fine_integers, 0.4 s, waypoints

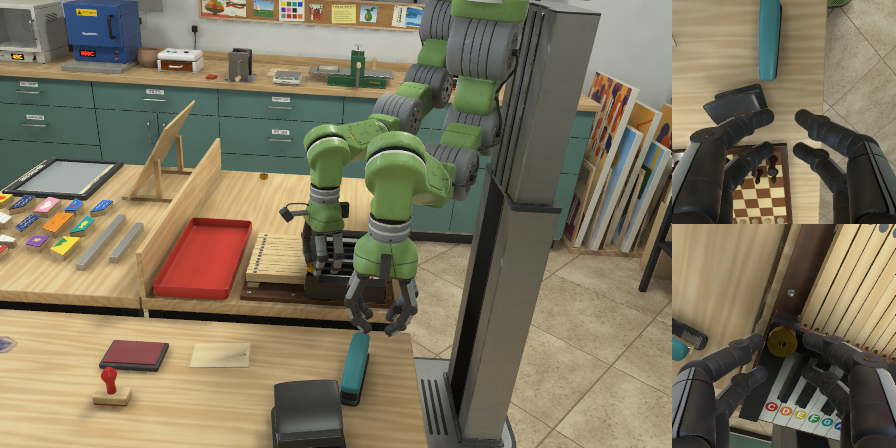R 364 284 87, 0 0 -100, 38 -93 0, 35, tips 19 -26 147, 18 25 147, -18 26 147, -18 -25 147. L 264 585 172, 0 0 -100, -100 10 0, 18, tips 19 17 147, 18 -17 146, -18 -17 146, -18 17 146. Base. Camera 345 1278 677, -1 -90 -45, -100 -2 6
36350,28390,8745,-30801,-6047,-14,3520,1865,-2573,14705,1842,2547,14689,-1842,2554,14669,-1842,-2524,14674,26431,58500,17161,21106,-23241,6,1843,1856,1725,14655,1843,-1718,14629,-1842,-1740,14630,-1842,1730,14610,0,0,0

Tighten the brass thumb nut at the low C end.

37540,27383,8726,-24812,-19273,-22,3322,1865,-2276,14704,1842,2236,14688,-1842,2307,14666,-1842,-2278,14671,26439,58489,17171,21110,-23245,-11,1841,1856,1760,14648,1842,-1769,14621,-1842,-1740,14622,-1842,1810,14635,6,-6,-1
